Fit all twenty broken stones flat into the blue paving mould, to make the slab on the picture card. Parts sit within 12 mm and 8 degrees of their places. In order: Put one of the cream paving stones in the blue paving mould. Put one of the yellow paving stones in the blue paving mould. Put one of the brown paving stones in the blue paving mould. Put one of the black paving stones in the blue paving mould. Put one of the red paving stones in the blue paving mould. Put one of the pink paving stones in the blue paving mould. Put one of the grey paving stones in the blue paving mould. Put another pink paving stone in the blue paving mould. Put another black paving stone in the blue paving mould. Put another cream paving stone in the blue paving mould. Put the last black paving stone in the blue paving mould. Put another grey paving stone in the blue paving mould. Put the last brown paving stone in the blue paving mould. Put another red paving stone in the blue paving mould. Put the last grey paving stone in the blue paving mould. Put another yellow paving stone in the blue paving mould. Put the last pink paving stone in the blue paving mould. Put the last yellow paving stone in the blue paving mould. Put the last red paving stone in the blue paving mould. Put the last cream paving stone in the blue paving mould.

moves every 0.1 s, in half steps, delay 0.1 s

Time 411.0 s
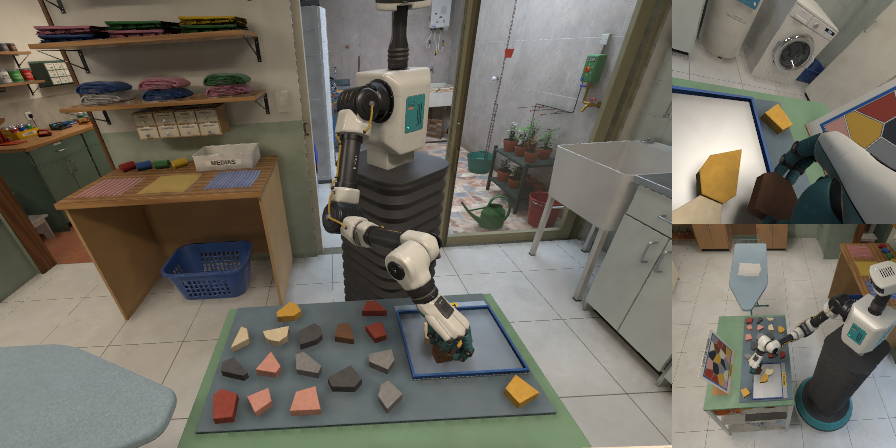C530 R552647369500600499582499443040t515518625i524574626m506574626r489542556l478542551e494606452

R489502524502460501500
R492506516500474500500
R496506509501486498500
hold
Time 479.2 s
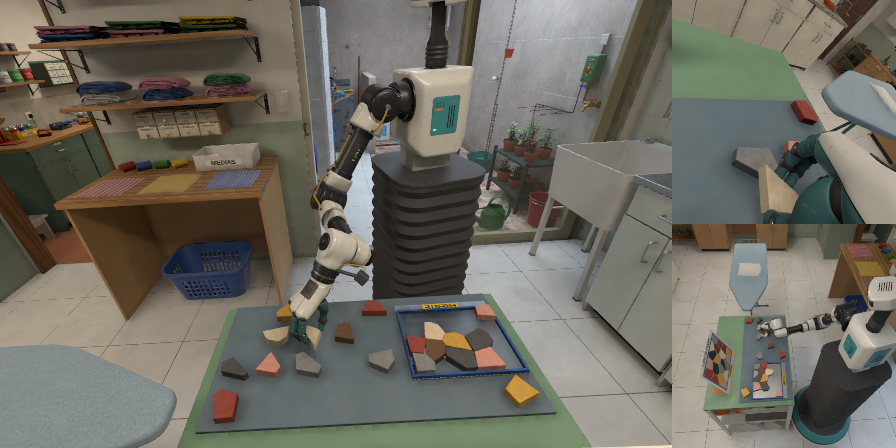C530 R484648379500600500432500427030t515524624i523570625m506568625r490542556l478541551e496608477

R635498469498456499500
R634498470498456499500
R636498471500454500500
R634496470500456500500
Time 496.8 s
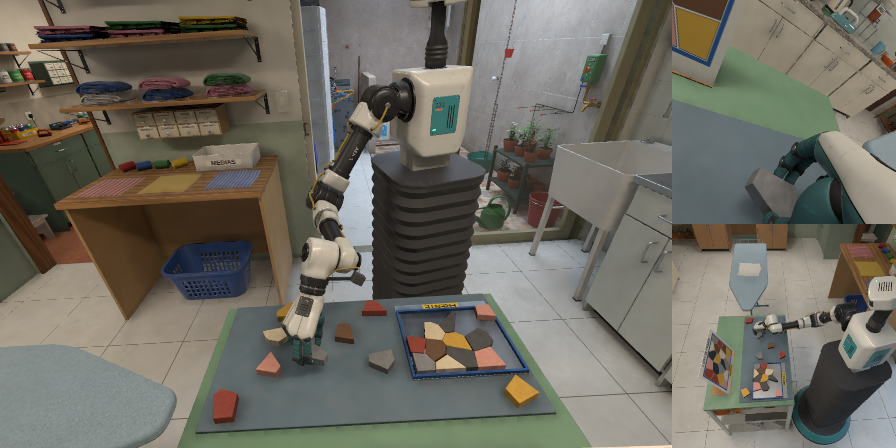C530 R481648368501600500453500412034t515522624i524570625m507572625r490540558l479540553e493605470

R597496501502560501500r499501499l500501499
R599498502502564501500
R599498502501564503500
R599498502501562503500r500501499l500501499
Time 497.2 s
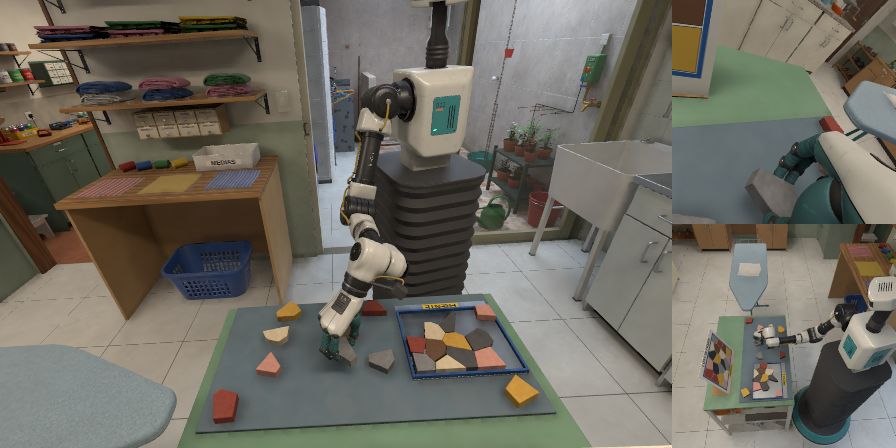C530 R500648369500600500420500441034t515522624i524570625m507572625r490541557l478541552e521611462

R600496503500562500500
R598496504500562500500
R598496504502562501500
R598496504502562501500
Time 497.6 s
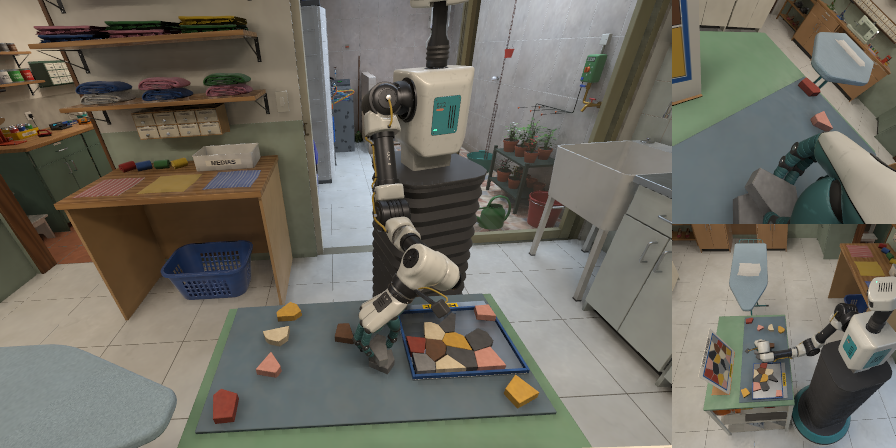C530 R521648369500600500402500482034t515522624i524570625m507572625r490542556l478542551e542606453

R589496503500558500500
R579496504500552500500
R559496505500538500500
R537500505500524500500
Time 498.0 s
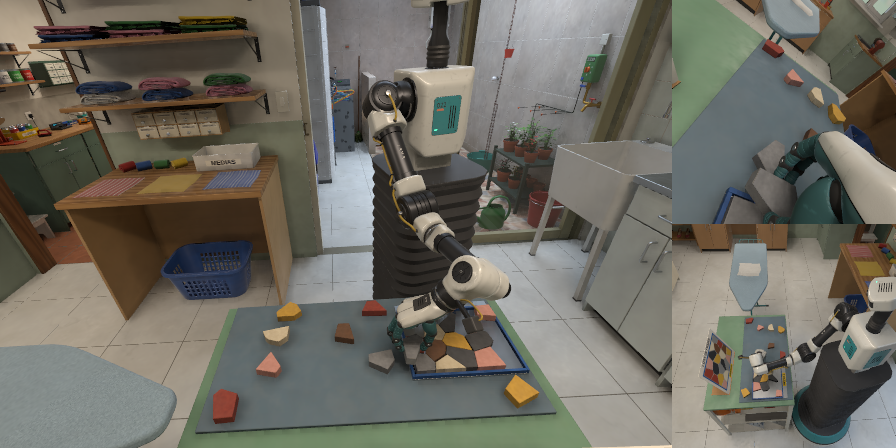C530 R538648369499600501402499521034t515522624i524570625m507572625r490542556l478542551e554597443

R519502503500514500500
hold
hold
hold
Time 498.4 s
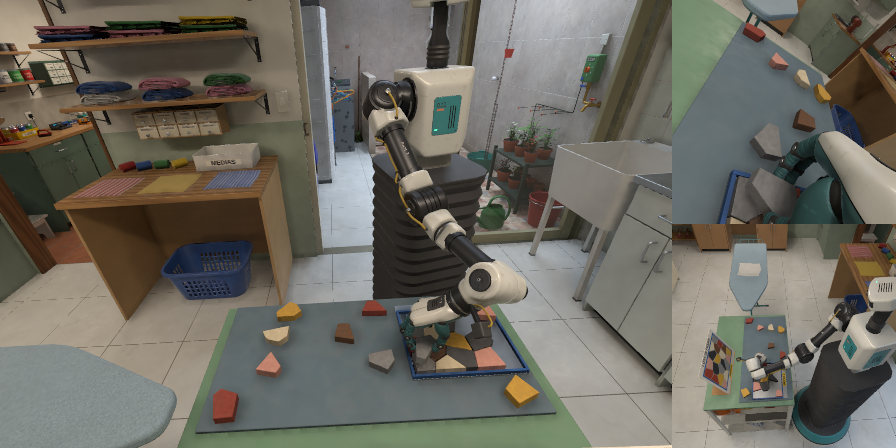C530 R542648370499600501404499529034t515522624i524570625m507572625r490542556l478542551e555595441

hold
B498505498
B493515493
B488525488
B484534484
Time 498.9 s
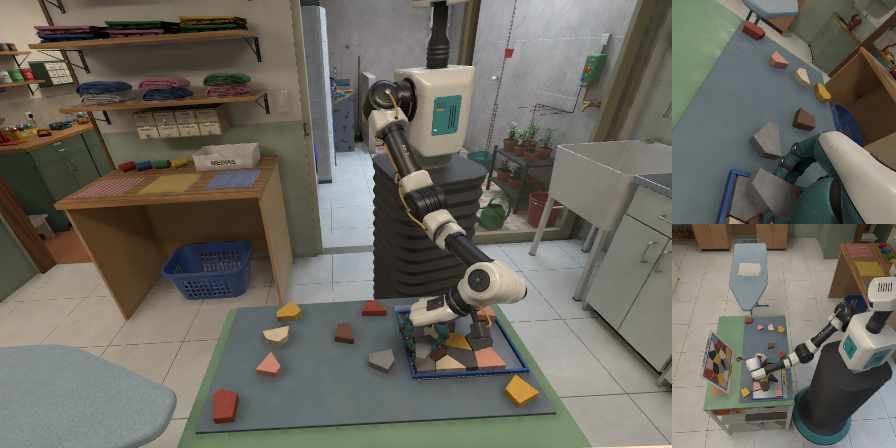C530 R542649372500600501405499531034t515522624i524570625m507572625r490542556l478542551e559595446

B481540482
B479545480
B479546479
B479544479
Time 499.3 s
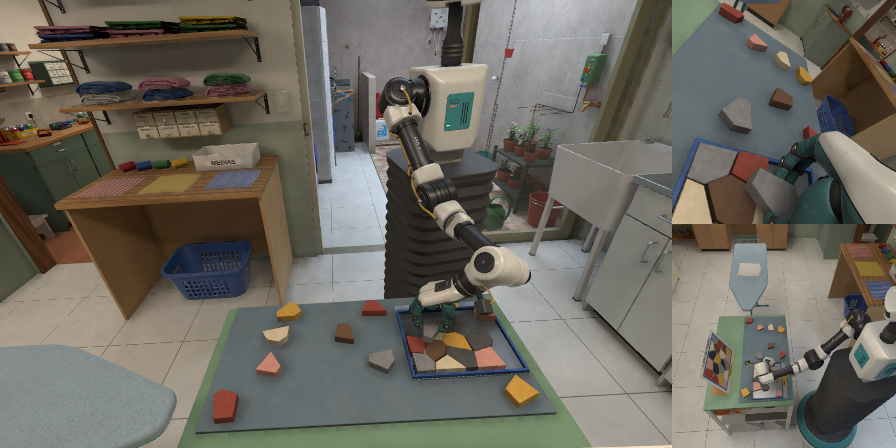C530 R552648387499600501407499536034t515522624i524570625m507572625r490542556l478542551e572595459

B481540481
B484533484
B488526488
B493516493
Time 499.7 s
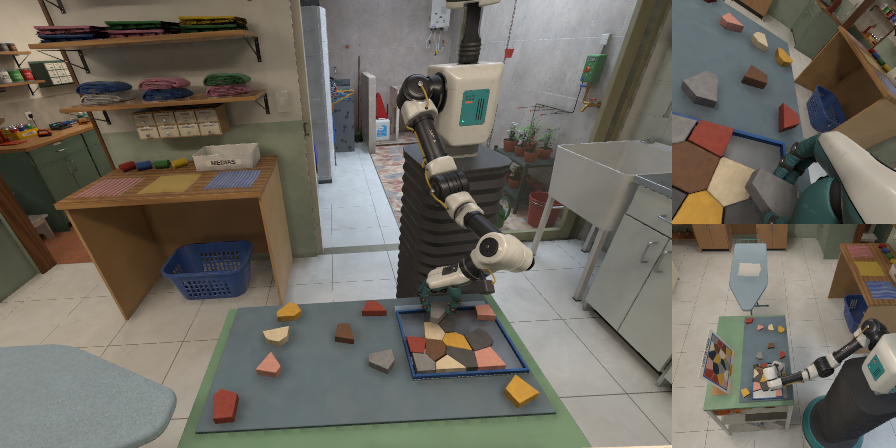C530 R559648400499600501409499541034t515522624i524570625m507572625r490542556l478542551e582595469

hold
hold
hold
hold
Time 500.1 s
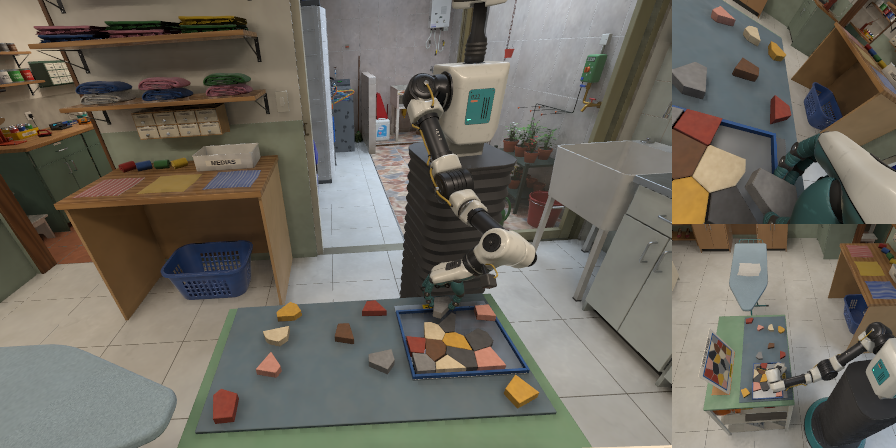C530 R560649401499600501409499541034t515522624i524570625m507572625r490542556l478542551e583595470

hold
hold
hold
hold
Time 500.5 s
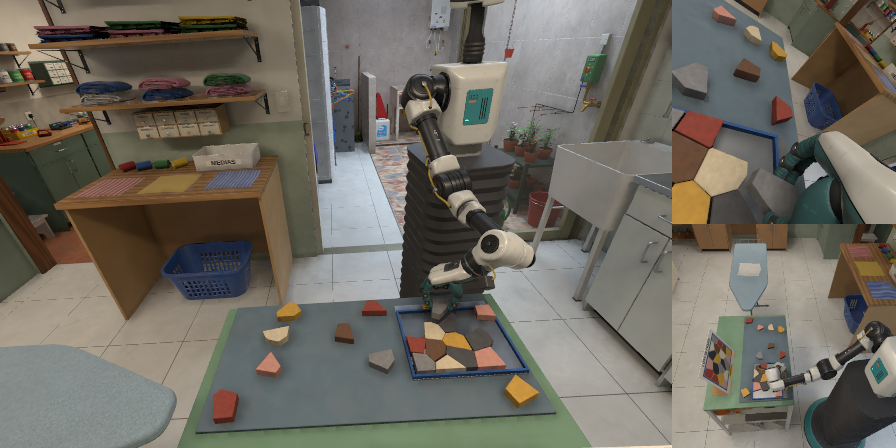C530 R560648401499600501409499541034t515522624i524570625m507572625r490542556l478542551e583595471

hold
hold
R501504503498506499500
R501510503498512499500
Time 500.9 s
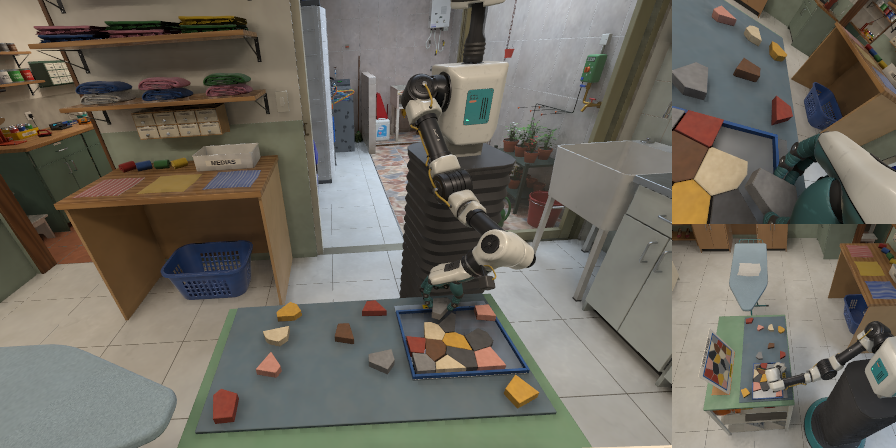C530 R560649401499600501409499542034t515522624i524570625m507572625r490542556l478542551e583595470

R502512501500510500500
R503512499
R501510498
R500510500498500496500
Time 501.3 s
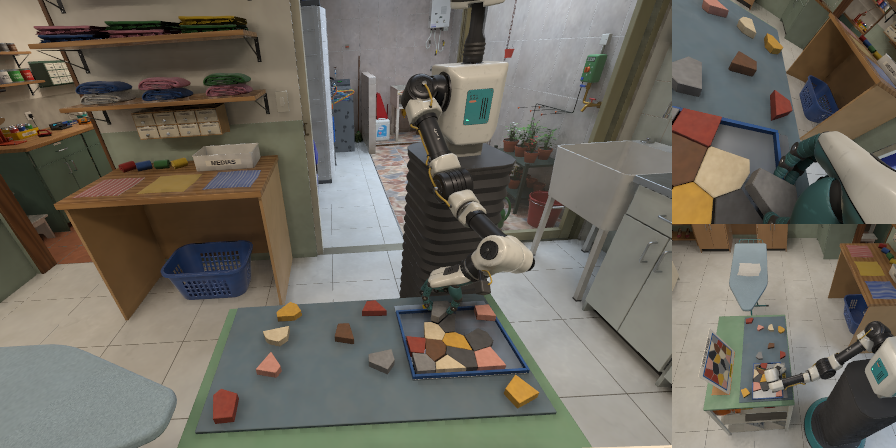C530 R560652401500600501412499547034t515522624i524570625m507572625r490542556l478542551e582593468

R496508502491500485500
R493506507484500473500
R489504510484500470500
R492502509488500475500t500509498i500497499m499494498r500501500
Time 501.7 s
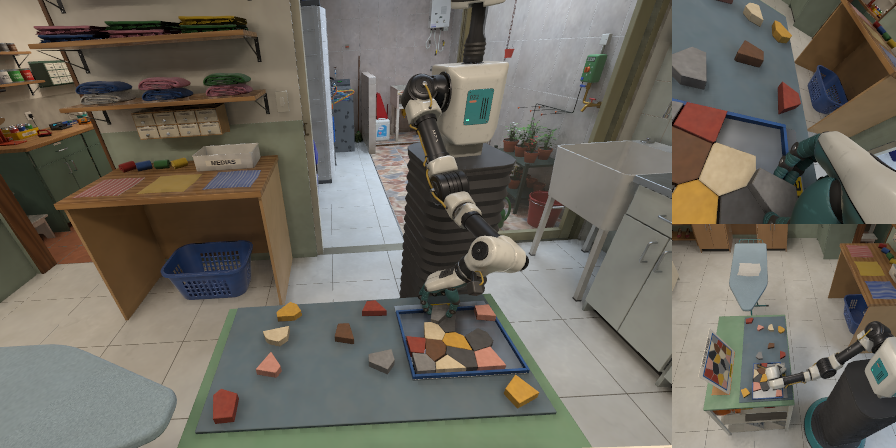C530 R559655401512599493413514546034t515522624i524570625m507572625r490542556l478542551e578599474

R497502505493500486500t500503500i500499500m500498500
R502502501t500499500i500501500m500501500r500499500
Rt500497500i500503500m500503500r500499500
Rt500495500i500505500m500505500
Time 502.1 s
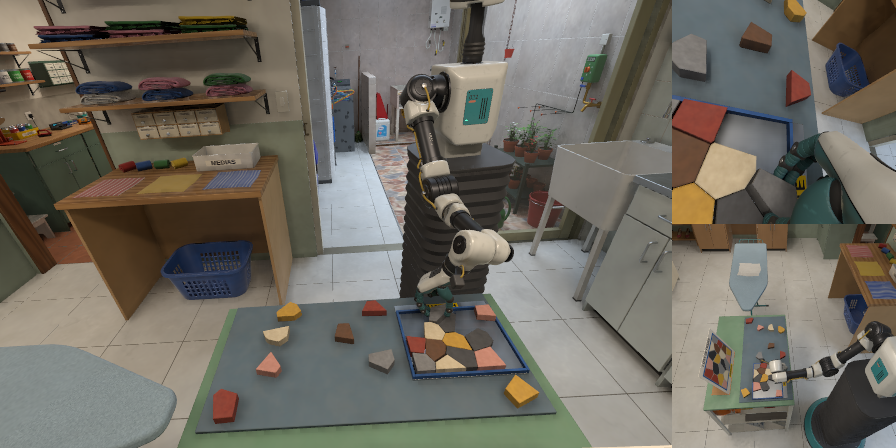C530 R559656401521597489414524545036t515520625i524571625m507573626r490542556l478542551e576601476

Rt500494500i500506500m500505500r500499504l501498502
Rt500496500i500505500l501497504
Rt500499500m500504500r500499508l500498504
hold
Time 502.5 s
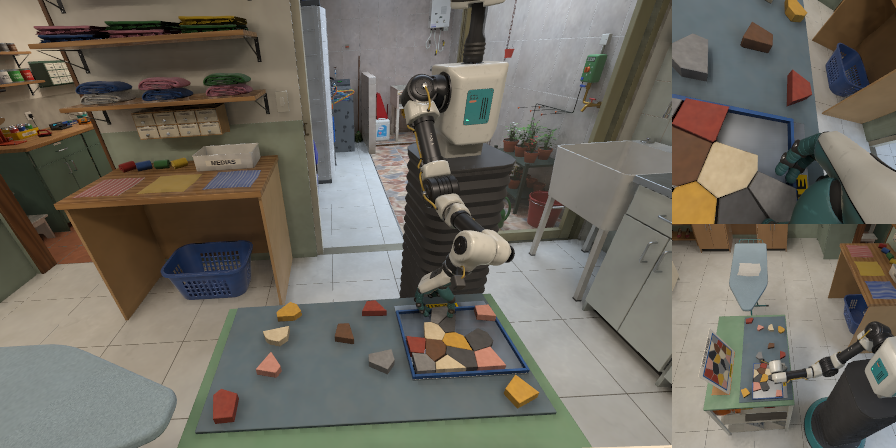C530 R559656401521597489414524545046t515515624i524577625m507576625r490541560l479540554e576601476

Rm499504500l500500502
R502486504502500504500r500500502
R502468504505500510500l501500502
R498456503507496514500t500492500i500508500m500509500r500500501
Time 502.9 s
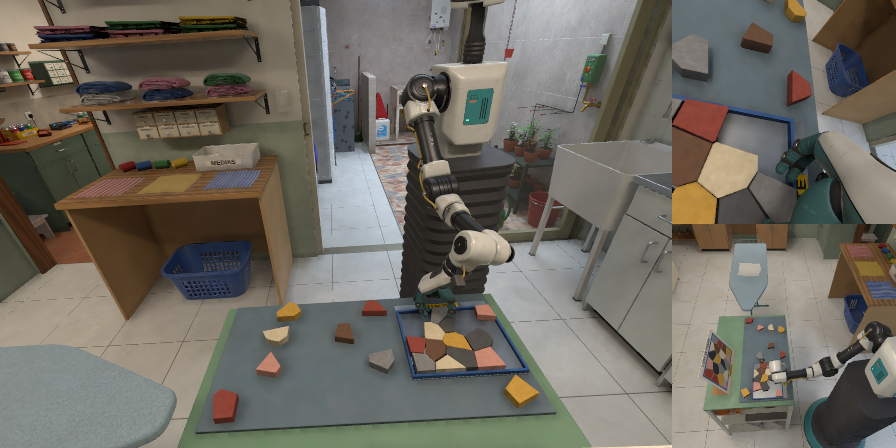C530 R559654401520598490414522546048t515516625i524578625m506579625r490540565l478540556e577600475

R490456505508488517500m500506500l500500502
R473468511506476516500
R454484520505464515500t500498500m500501500l500500502
R441494528505452515500
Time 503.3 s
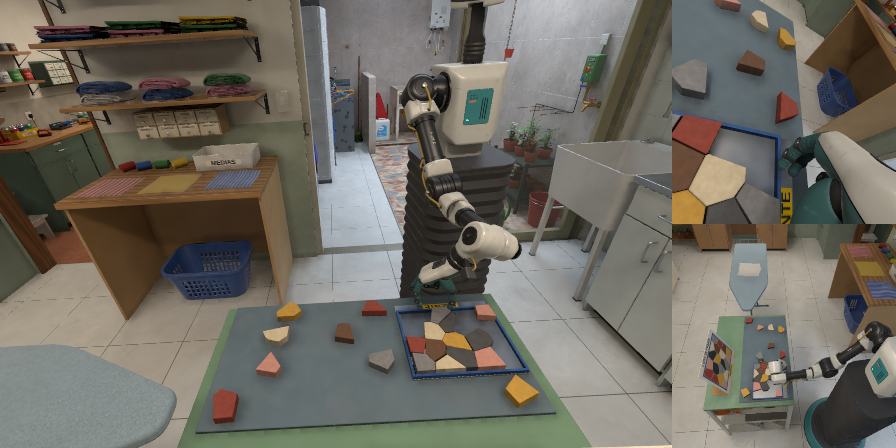C530 R554647403509599496407510535062t515508625i524585625m506585625r490540566l478540558e577602477

R439498534502442516500
R447498537501438513500
R454498542500438507500
R463496543499438502500
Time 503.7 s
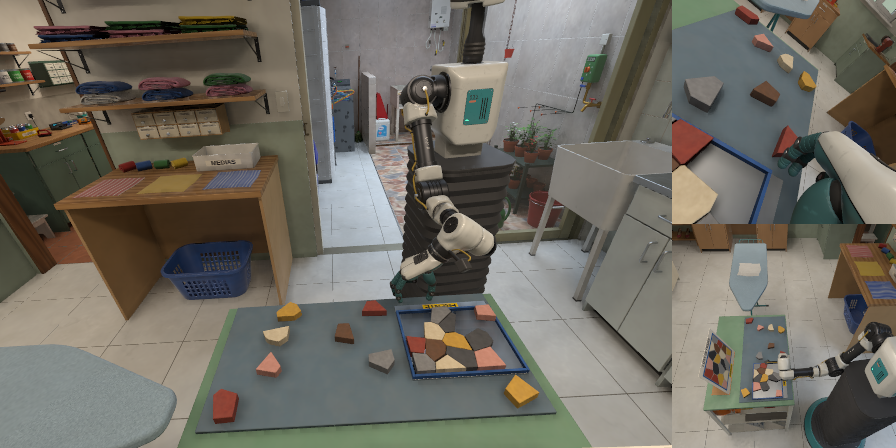C530 R542647410501600500400501495062t515508625i524586625m506586625r490540566l478540559e570611493

R471496545499438502500
R482496546499438502500
R491498547500438500500
R499498549500438500500
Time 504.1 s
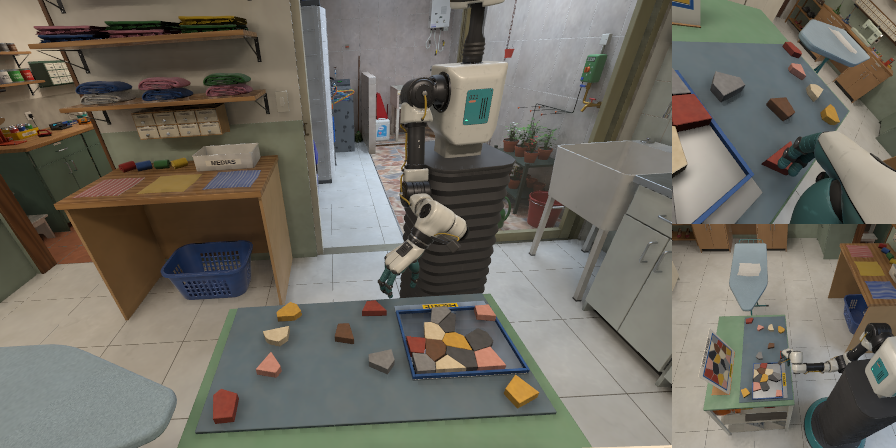C530 R536647419500600500412500453062t515508625i524586625m506586625r490540566l478540559e561617512

R509498551500438500500
R518500550500442500500
R521504545500448500500
R520508535500460500500
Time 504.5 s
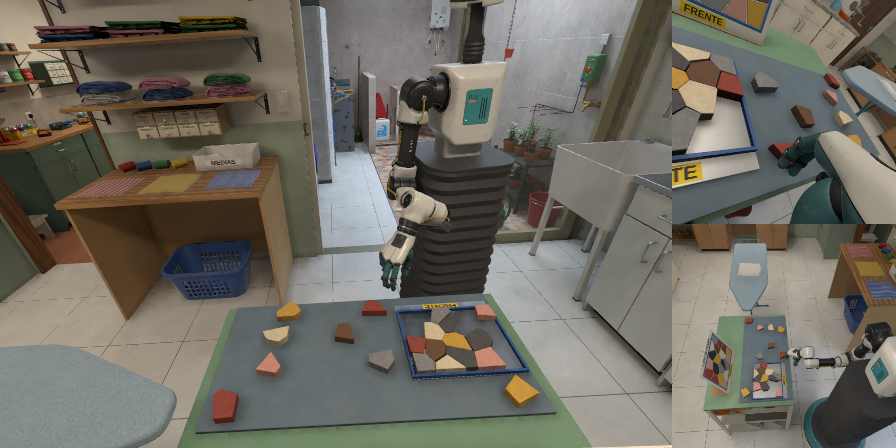C530 R538648429500600500440500420062t515508625i524586625m506586625r490540566l478540559e553617529

R516510520499476497500
R511508509499488497500
hold
R502500501
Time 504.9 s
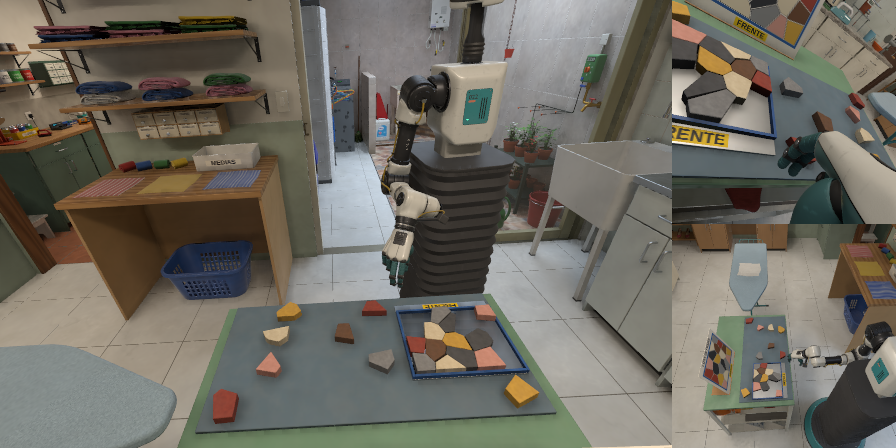C530 R540650433501600500454500411062t515508625i524586625m506586625r490540566l478540559e551616534

hold
hold
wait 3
R502498497
hold
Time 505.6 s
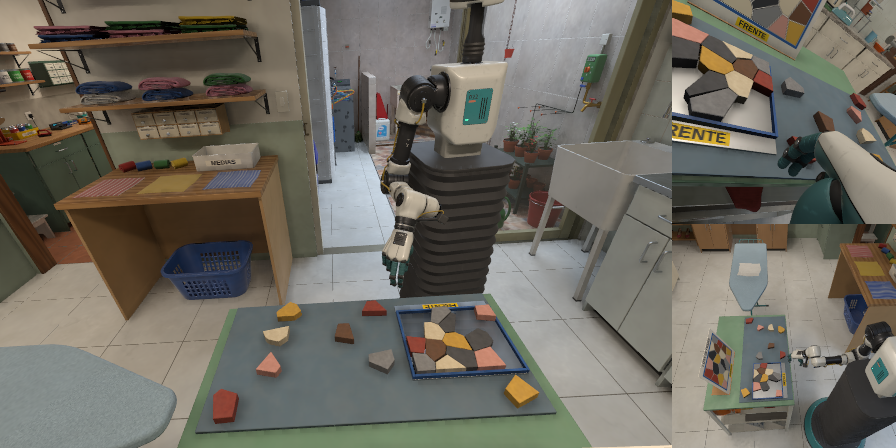C530 R540650433501600500454500411062t515508625i524586625m506586625r490540566l478540559e550616534

hold
hold
R502498501 B500498501
B501493503
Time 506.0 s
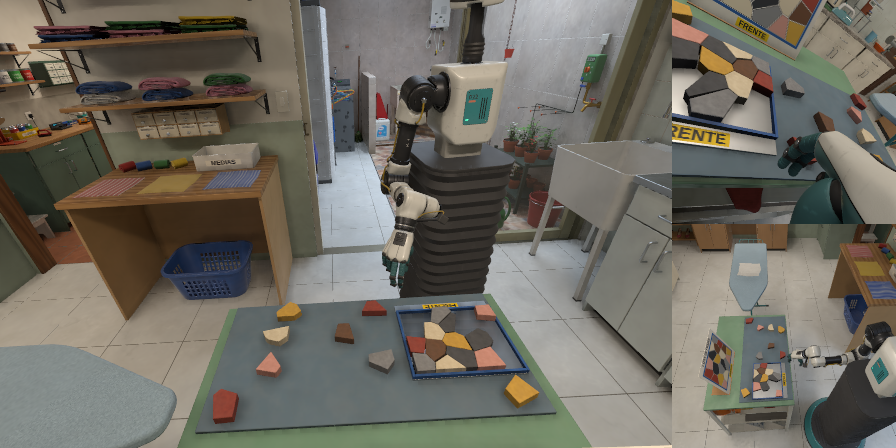C530 R540650433501600500454500411062t515508625i524586625m506586625r490540566l478540559e550616534

B502486506
B503478510
B503470514
B504463517
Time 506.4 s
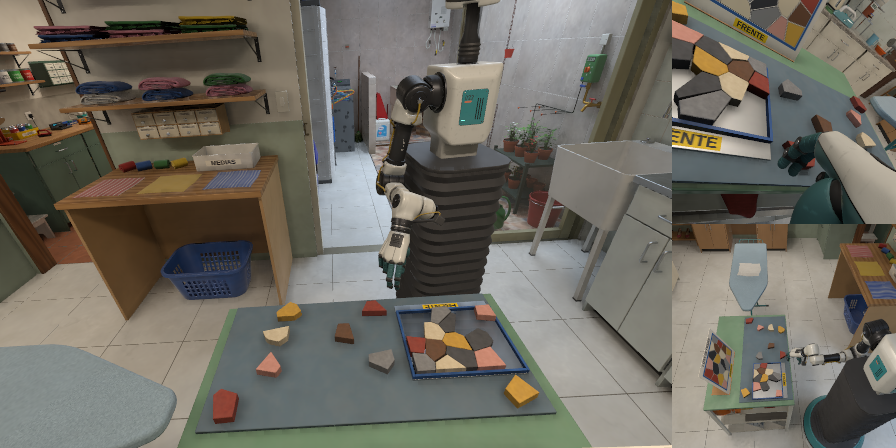C530 R535650429500600500456500410062t515508625i524586625m506586625r490540566l478540559e541616530

B505457519
B506454521
B507450523
B507448524
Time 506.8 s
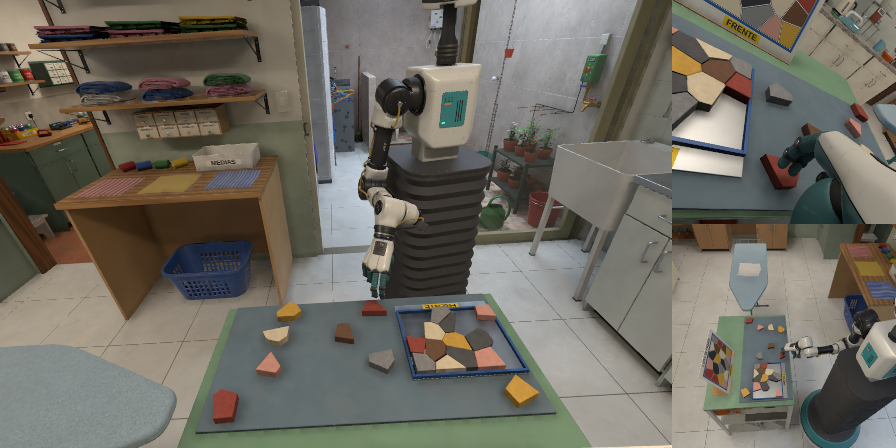C530 R522650420501600500462500408062t515508625i524586625m506586625r490540566l478540559e522616521

R504498498 B507446524
B507445525
B507446524
B507449523
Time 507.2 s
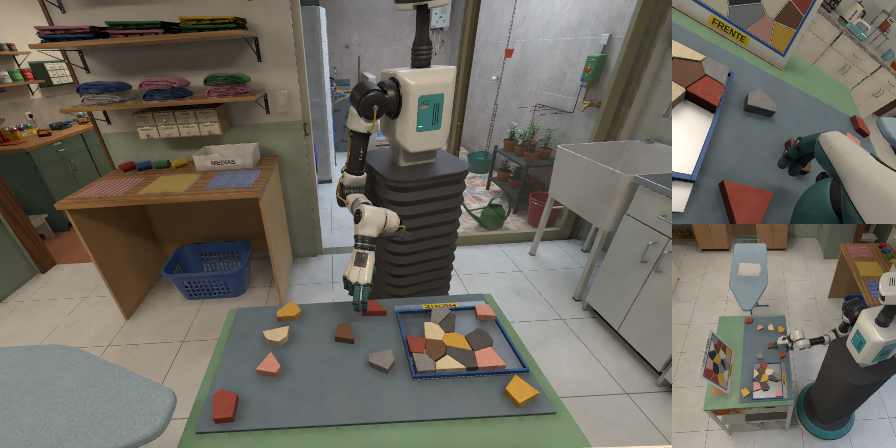C530 R507650407501600500469500405062t515508625i524586625m506586625r490540566l478540559e501616509

B506452522
B505456520
B505461518
B504468515
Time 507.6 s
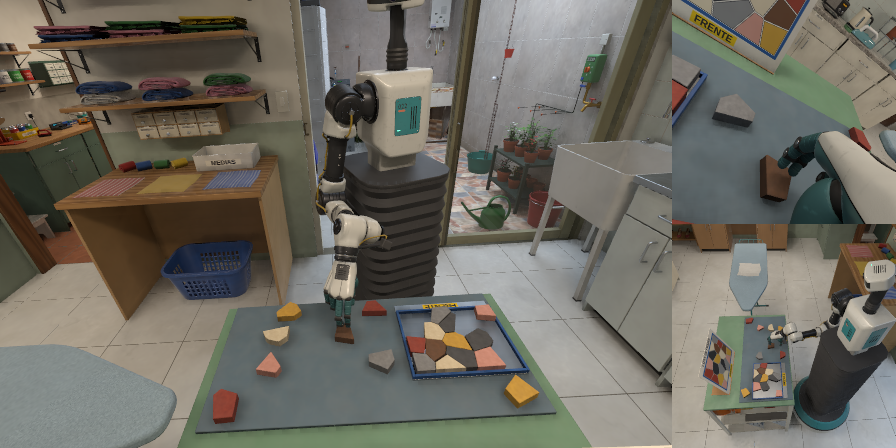C530 R497650397501600500474500403062t515508625i524586625m506586625r490540566l478540559e485616497

B503475511
B502482508
B501490504
hold
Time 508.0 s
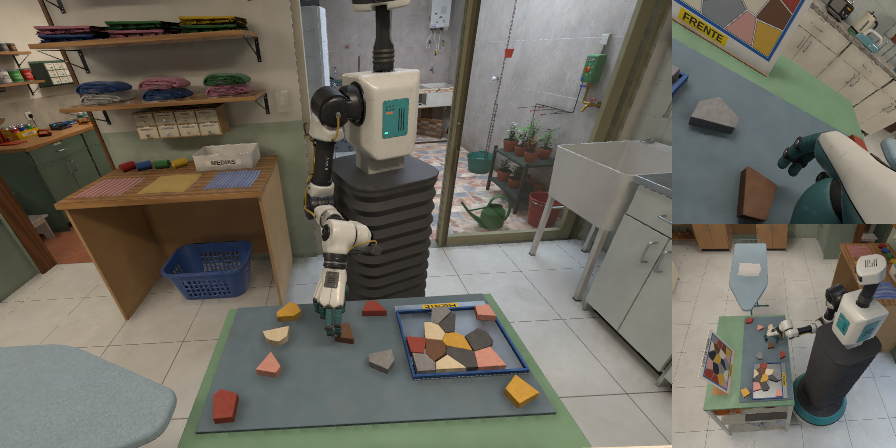C530 R492650392501600500477500403062t515508625i524586625m506586625r490540566l478540559e478616492

hold
hold
hold
hold
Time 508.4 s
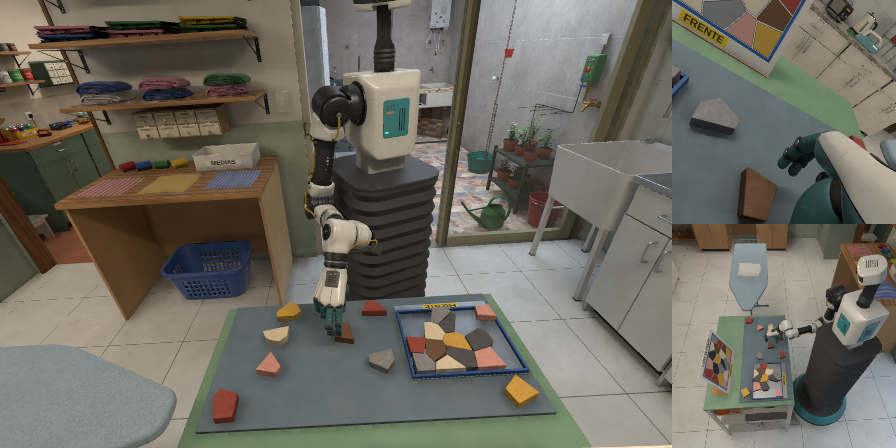C530 R493650392501600500477500403062t515508625i524586625m506586625r490540566l478540559e478616492

hold
hold
hold
hold
